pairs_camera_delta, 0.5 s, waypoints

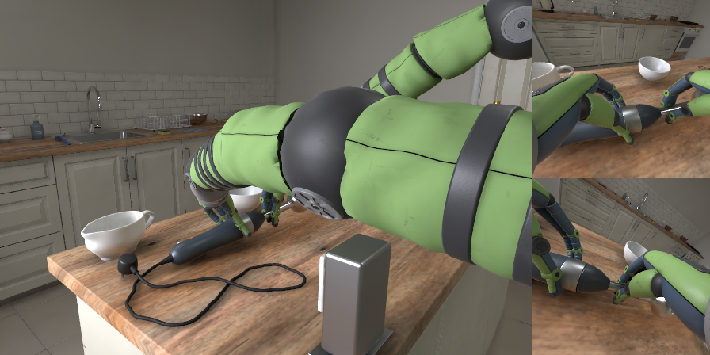R 22 104 908, -12 93 35, -55 -36 76, 0, tips 16 40 148, 22 55 144, 7 47 144. L -67 113 843, 42 69 58, 68 18 -71, 52, tips 14 -9 148, 22 -76 145, 5 -76 145. Camera 363, 0 -97 -24

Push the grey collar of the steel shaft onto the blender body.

R: position x=+1 y=-8 z=-4 rotation rx=-13.0 ry=+5.3 rz=-9.8 thumb thumb_x=+6 thumb_y=+33 thumb_z=-10 index index_x=-4 index_y=-29 index_z=-15 middle middle_x=-2 middle_y=-16 middle_z=-9 | L: position x=+2 y=-4 z=+0 rotation rx=+0.2 ry=+0.4 rz=+0.0 grip=-15 thumb thumb_x=+3 thumb_y=-37 thumb_z=-1 index index_x=-2 index_y=+31 index_z=-10 middle middle_x=+1 middle_y=+18 middle_z=-6
